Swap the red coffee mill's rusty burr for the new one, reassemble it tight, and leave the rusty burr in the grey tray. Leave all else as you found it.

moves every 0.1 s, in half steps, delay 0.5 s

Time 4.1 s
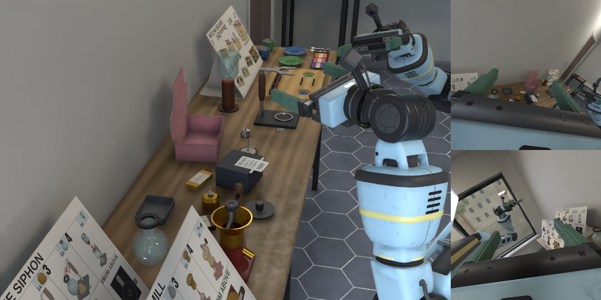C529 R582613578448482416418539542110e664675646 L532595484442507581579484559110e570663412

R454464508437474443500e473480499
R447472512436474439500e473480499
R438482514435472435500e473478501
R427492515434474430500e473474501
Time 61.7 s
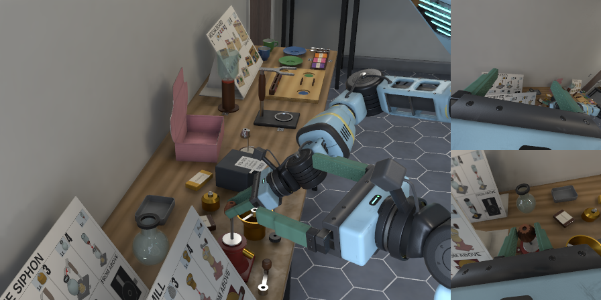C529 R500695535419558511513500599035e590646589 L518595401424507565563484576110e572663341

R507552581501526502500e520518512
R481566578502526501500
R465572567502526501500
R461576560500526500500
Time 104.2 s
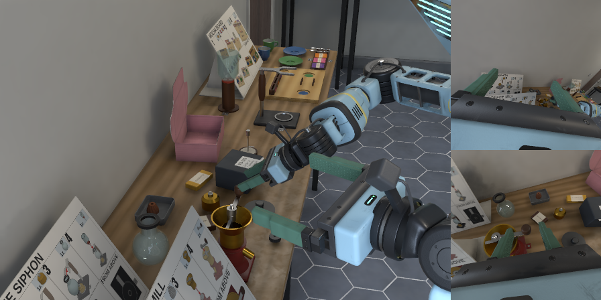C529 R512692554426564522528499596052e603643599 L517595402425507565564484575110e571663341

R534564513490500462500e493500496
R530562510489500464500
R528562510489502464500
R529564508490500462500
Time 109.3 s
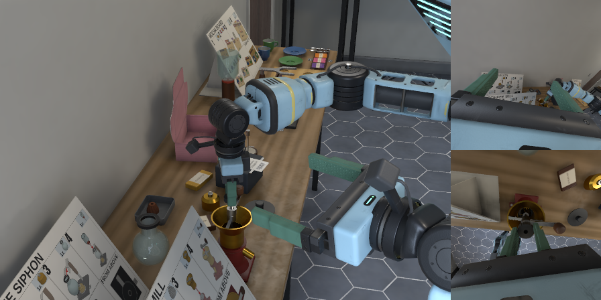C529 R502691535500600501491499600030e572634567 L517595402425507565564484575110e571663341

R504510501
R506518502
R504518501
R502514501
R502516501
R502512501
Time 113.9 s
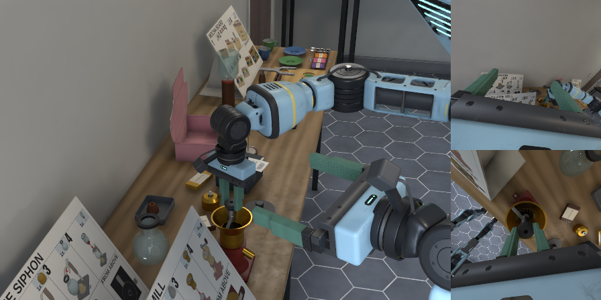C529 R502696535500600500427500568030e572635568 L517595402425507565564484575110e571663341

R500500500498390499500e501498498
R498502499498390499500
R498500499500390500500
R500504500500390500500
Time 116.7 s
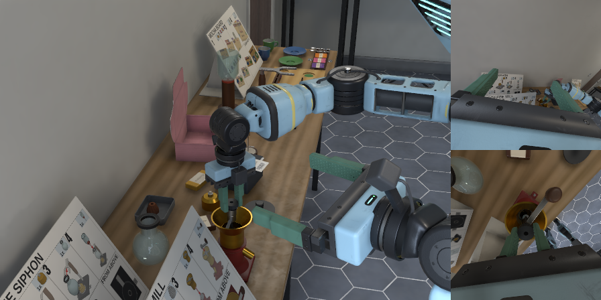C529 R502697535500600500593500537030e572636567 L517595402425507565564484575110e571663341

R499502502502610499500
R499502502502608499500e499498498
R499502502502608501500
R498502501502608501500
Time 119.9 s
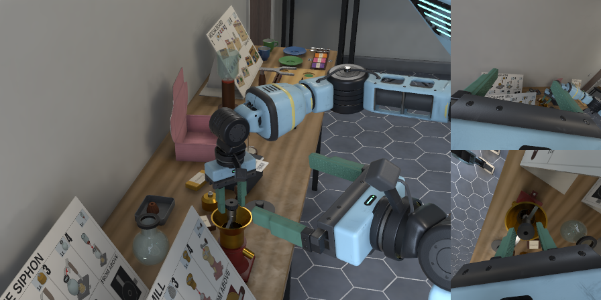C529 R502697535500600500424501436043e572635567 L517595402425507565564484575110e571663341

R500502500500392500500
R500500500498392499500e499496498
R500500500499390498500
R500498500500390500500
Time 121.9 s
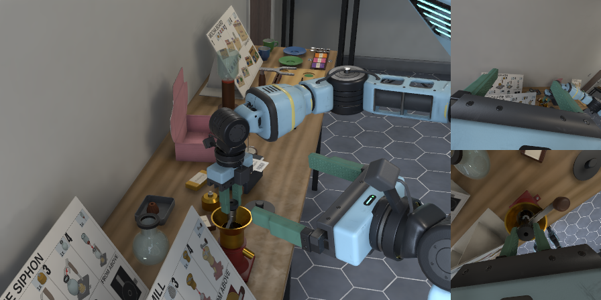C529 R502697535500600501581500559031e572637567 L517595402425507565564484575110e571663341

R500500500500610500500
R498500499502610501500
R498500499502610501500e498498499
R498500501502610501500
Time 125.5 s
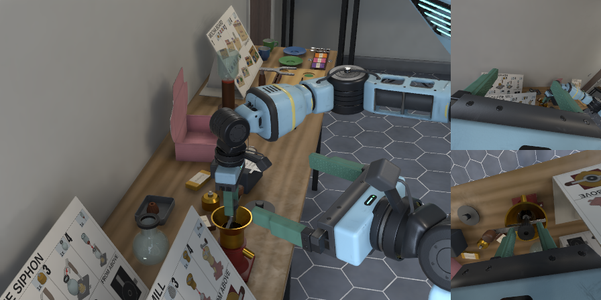C529 R502698535500600500487501401043e572636567 L517595402425507565564484575110e571663341

R500500500500392500500
R500500500500392500500
R500500500498390499500e500496500
R500500500498390499500
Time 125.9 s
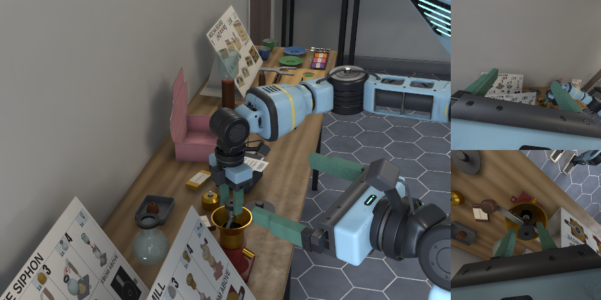C529 R502698535500600500564500424043e572636567 L517595402425507565564484575110e571663341

R500500500500390500500
R500500500500390500500
R500500500498392499500e500496500
R500500500498406499460
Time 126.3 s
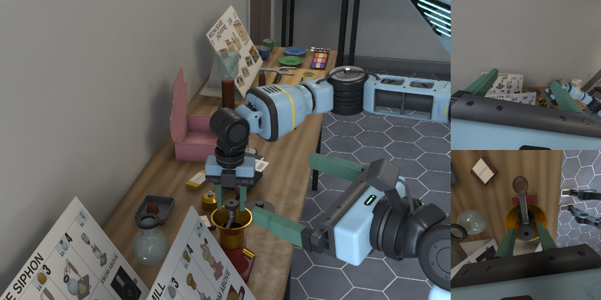C529 R502698535500600500600500507043e572636567 L517595402425507565564484575110e571663341

R500500500500484500460
R500500500502566501462
R499500502502602501500e500498500
R500500500502610501500
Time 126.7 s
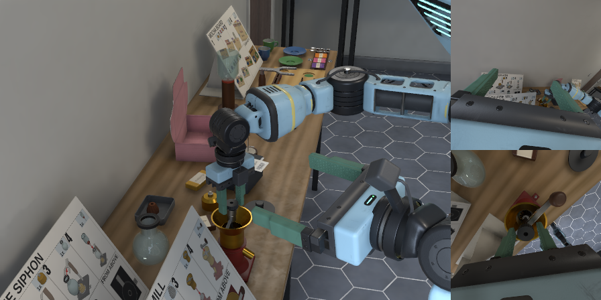C529 R502698535500600500562499579043e572636567 L517595402425507565564484575110e571663341

R500500500502610501500
R500500500502610501500e498496499
R500500500502610499500
R500500500502610499500
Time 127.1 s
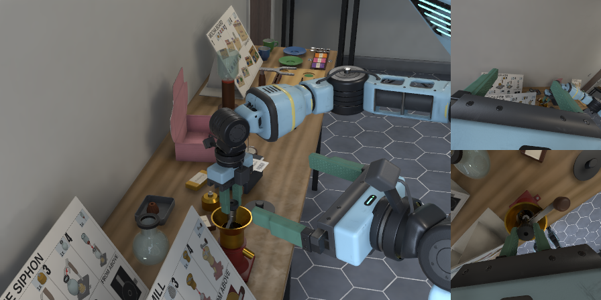C529 R502698535500600500580500560031e572636567 L517595402425507565564484575110e571663341

R500500500502610501500e499498498
R500500500502610501500
R498500501502610501500
R498500501502610501500e498498499
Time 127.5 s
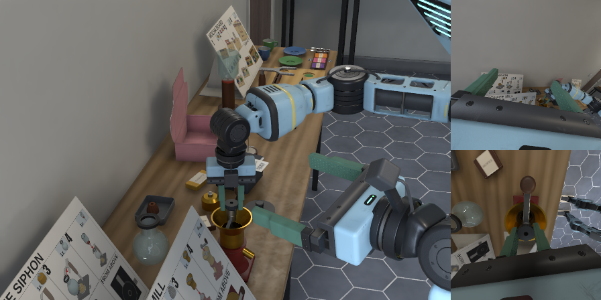C529 R502698535500600500600500490031e572636567 L517595402425507565564484575110e571663341

R498500501502610501500
R498502501502608501500
R498502501502608501500e501496498
R498502501504610501500
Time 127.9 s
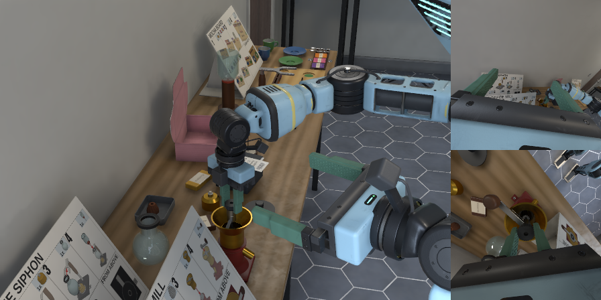C529 R502698535501600500551500414031e572637567 L517595402425507565564484575110e571663341

R497502503504610501500
R497500503504610499500e501498498
R499500504502610499500
R499500504504610501500
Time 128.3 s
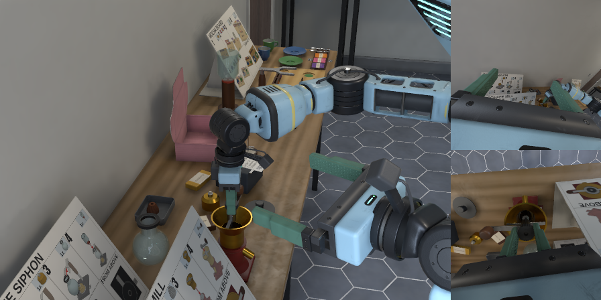C529 R502698535501600499470500405031e572636567 L518595402425507565564484575110e571663341

R499500504504610499500e499494498
R499500504502610499500
R499500504502610499500
R499500504502602499500e499496498
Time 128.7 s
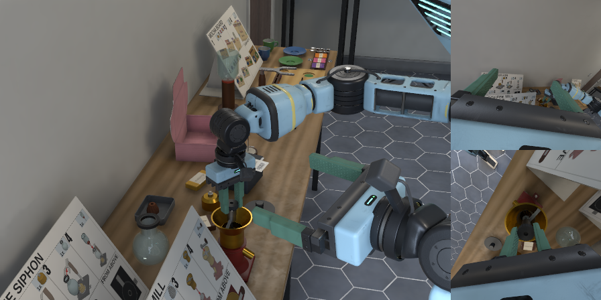C529 R502698535500600499409500458031e572636567 L517595402425507565564484575110e571663341

R499500504502562499500
R499500502500522500500
R499500502500504500500
hold
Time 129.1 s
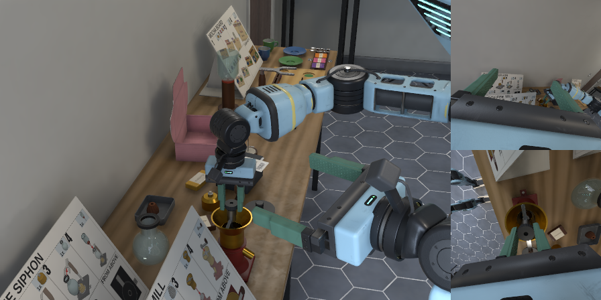C529 R502698535500600500408500540031e572636567 L517595402425507565564484575110e571663341

R501500502500492500512
R501500502500452500500
R499502502500412500500
R500502500500394500500e499500496
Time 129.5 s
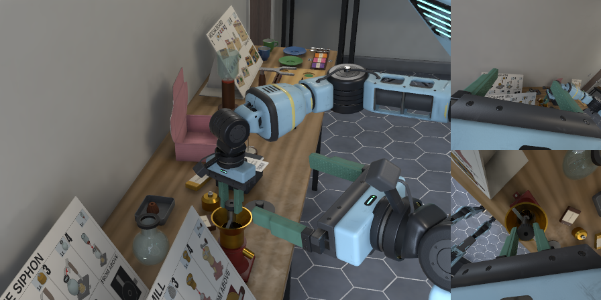C529 R502698535500600500423500564031e572635567 L517595402425507565564484575110e571663341

R500500500498390499500
R498498499498390499500
R500504500501390498500e498500499
R500500500500390500500
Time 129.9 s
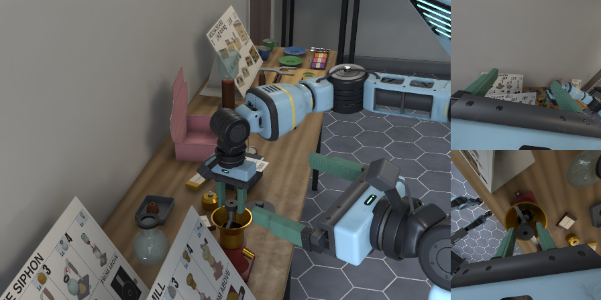C529 R502698535500600500406500534043e572636567 L517595402425507565564484575110e571663341

R500498500498392499500
R500498500498392499500e501498498
R500500500500390500500
R500500500500390500500
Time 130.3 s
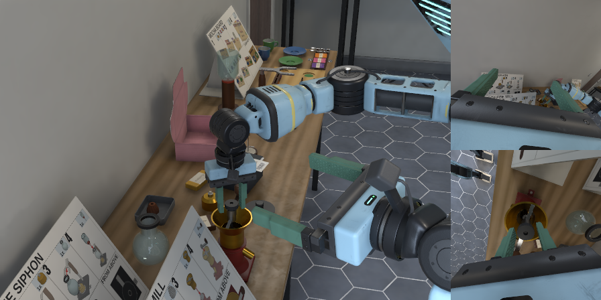C529 R502698535500600501412501453043e572636567 L517595402425507565564484575110e571663341

R500502500498390499500
R500500500498390499500e500496500
R500500500500392500500
R501498498500392500500
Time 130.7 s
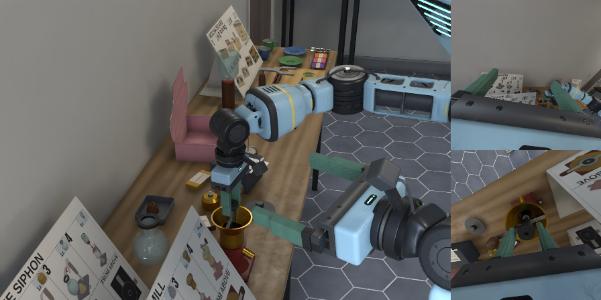C529 R502698535500600501476501403043e572636567 L517595402425507565564484575110e571663341

R500500500499390498500
R500500500498390499500e498496499
R500502500500390500500
R499500502500392500500
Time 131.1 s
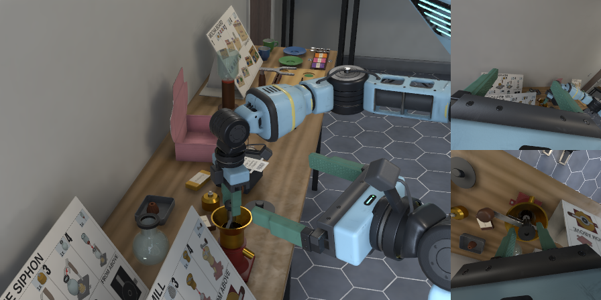C529 R502698535500600500556500417043e572636567 L517595402425507565564484575110e571663341

R500500500498392499500
R500500500498390499500e499496502
R500500500500390500500
R500498500500390500500
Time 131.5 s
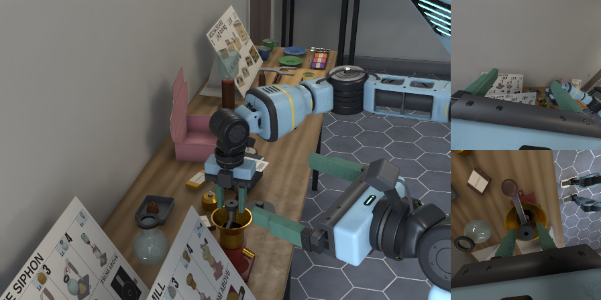C529 R502698535500600501599500486043e572636567 L517595402425507565564484575110e571663341

R500498500498406499460
R500502500500484500460
R500502500500566500460e500496500
R502500501502604501469
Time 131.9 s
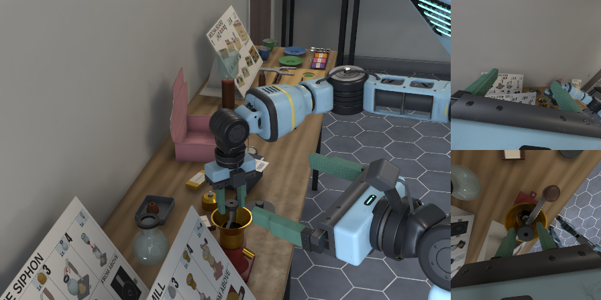C529 R502698535501600500583499556043e572636567 L517595402425507565564484575110e571663341

R500500500502610501500
R500500500500610500500e500498500
R500500500502610501500
R500500500502610501500
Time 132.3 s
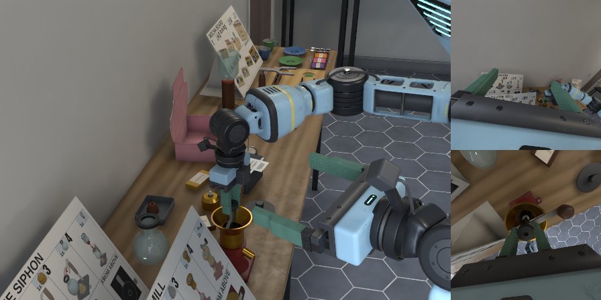C529 R502698535500600500566499575031e572637567 L517595402425507565564484575110e571663341

R500500500502610501500e500498500
R500500500502608501500
R498500499502608501500
R498500499502610501500e500498500
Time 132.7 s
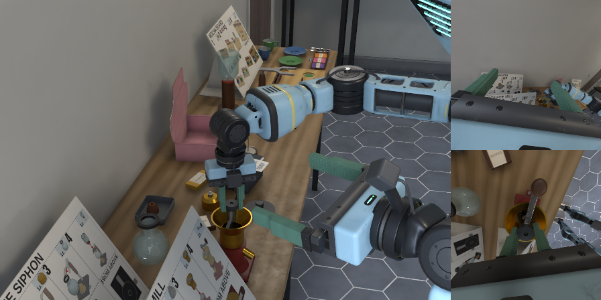C529 R502698535500600501600500501031e572636567 L517595402425507565564484575110e571663341

R498500501502610501500
R498500501502610501500
R498500501504610501500e501496498
R498500501504610501500
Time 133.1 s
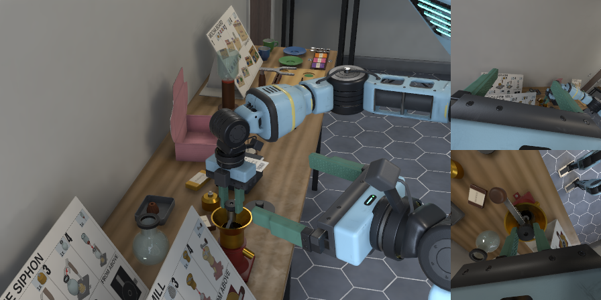C529 R502698535501600500568500426031e572637567 L517595402425507565564484575110e571663341

R498500501504610501500
R497500503504610501500e499496498
R497500503504608501500
R497500503502610499500
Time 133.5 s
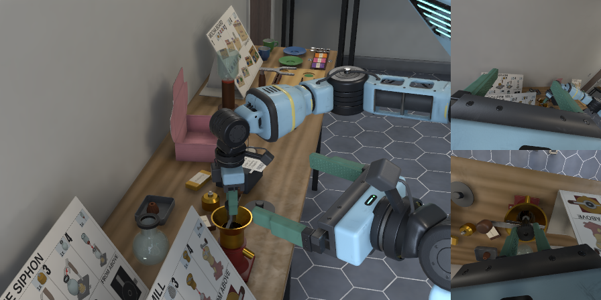C529 R502698535501600500490500400031e572636567 L518595402425507565564484575110e571663341

R499500504502610499500e499496498
R499500504502610499500
R499500504502610499500
R499500504502610499500e499496498
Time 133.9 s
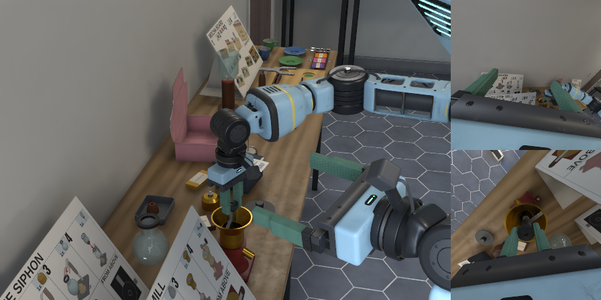C529 R502698535500600500420500440031e572636567 L518595402425507565564484575110e571663341

R499500504502602499500
R499500504502564499500
hold
hold
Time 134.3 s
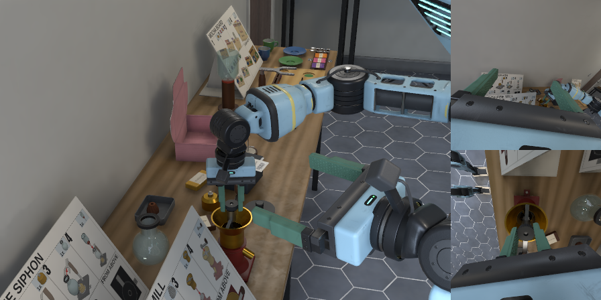C529 R502698535500600500402500520031e572636567 L517595402425507565564484575110e571663341

hold
R501500504500454500512
R501500504500406500500
R501500504500390500500e500496500
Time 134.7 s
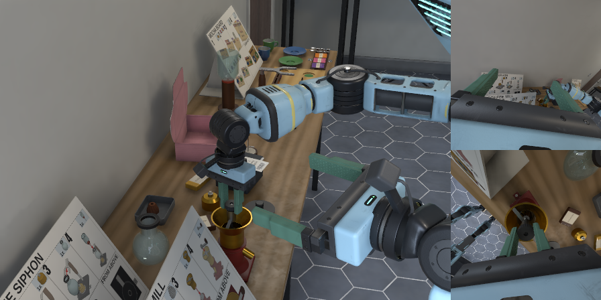C529 R502698535500600500423500564031e572636567 L517595402425507565564484575110e571663341

R500502500500390500500
R499500498500390500500
R501502498499390498500
R500498500499390498500e498496499
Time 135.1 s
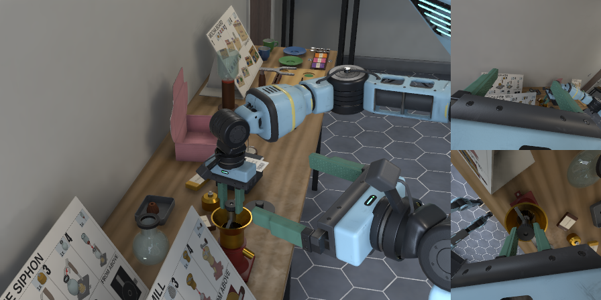C529 R502698535500600500406500534043e572636567 L517595402425507565564484575110e571663341

R500500500498392499500
R500500500498392499500
R500500500500390500500
R500500500500390500500e500496500
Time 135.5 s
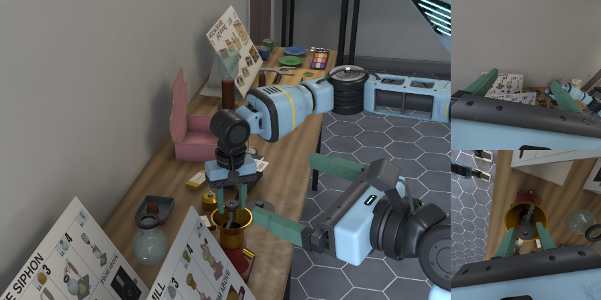C529 R502698535500600501412501453043e572637567 L517595402425507565564484575110e571663341

R500500500498404499460
R500498500500478500460
R500500500502554501466
R499500502502588501500e501496498
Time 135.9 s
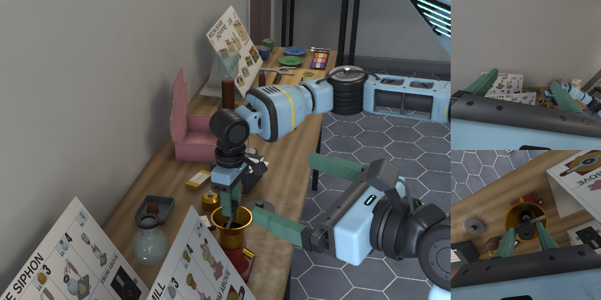C529 R502698535500600500466501406043e572637567 L517595402425507565564484575110e571663341

R499500502502594501500
R499500502502594501500
R499502502502596501500e500498500
R499502502502596501500
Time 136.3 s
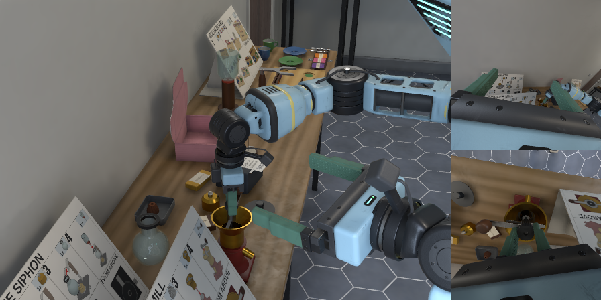C529 R502698535500600500504500400030e572636567 L517595402425507565564484575110e571663341

R499502502502596501500
R500502500502598501500
R500502500500600500500e498496499
R501500498500598500500
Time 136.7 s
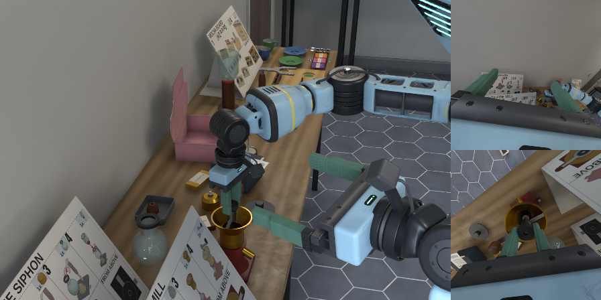C529 R502698535500600500431500427030e572636567 L517595402425507565564484575110e571663341

R500500500502590501500
R498500499500558500500
hold
R498500499
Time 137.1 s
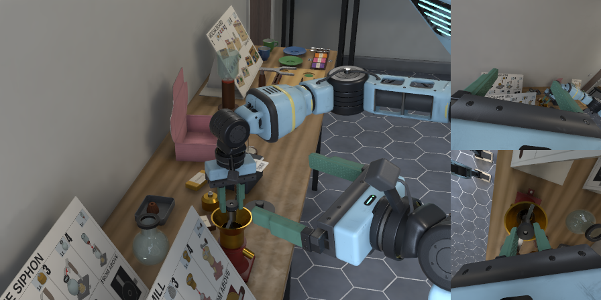C529 R502698535500600500400500491031e572636567 L517595402425507565564484575110e571663341

hold
R498500499500502500514
hold
hold
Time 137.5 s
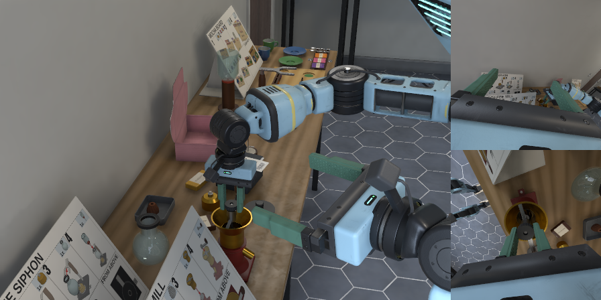C529 R502698535500600500405500532031e572636567 L517595402425507565564484575110e571663341

hold
R500496500
R502474501500496500500
R506452500500490500525
R523444498500480500500e513464522
